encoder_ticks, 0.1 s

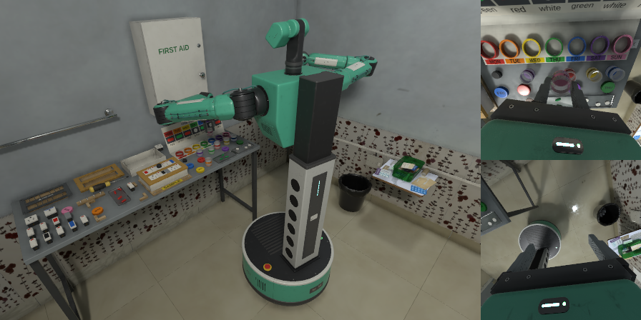R joints 105 80 -94 131 -81 97 -127, 403 -362 1076, 0 0 -100, -1 -100 0, 110. L joints 76 45 -88 102 -101 84 -123, 575 218 892, -1 -1 -100, 0 -100 1, 40. Torso joints 655. Base. Camera -867 780 1605, 75 -40 -53, -49 -87 -3
3246,2954,983,3543,1130,3148,599,110,2911,2558,1047,3206,900,3004,654,40,655,0,0,2048

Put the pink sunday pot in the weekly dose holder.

3246,2954,983,3542,1129,3148,599,110,2907,2486,1048,3144,894,3006,693,37,655,0,0,2048
